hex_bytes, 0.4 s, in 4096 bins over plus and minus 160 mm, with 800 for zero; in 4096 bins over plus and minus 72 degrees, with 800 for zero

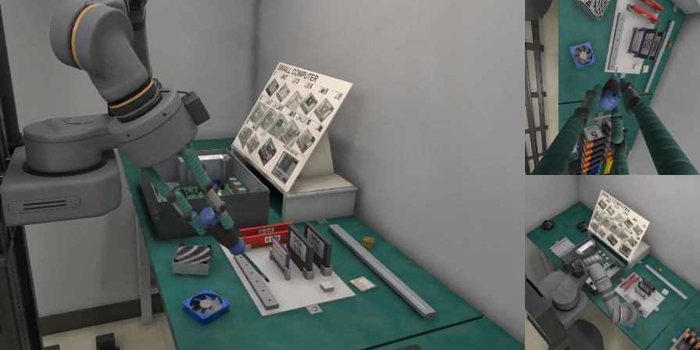R -58 293 593, 46 86 22, 15 -32 94, 37. Base. Camera 491, 2 35 94, 100 -5 0

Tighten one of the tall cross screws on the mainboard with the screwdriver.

A7EBC46378A394C4CCFF8800800800
